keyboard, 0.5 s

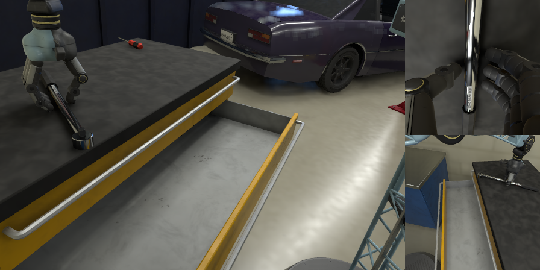R -348 338 747, 0 100 0, -84 -1 -55, 36, tips 0 -31 175, 30 29 178, 0 29 178, -30 28 178. Camera 1441, 4 49 87, 100 -8 0

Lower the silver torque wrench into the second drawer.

> x11 thumb 0 5 0 index 0 -8 0 middle 0 -6 0 ring 0 -7 0
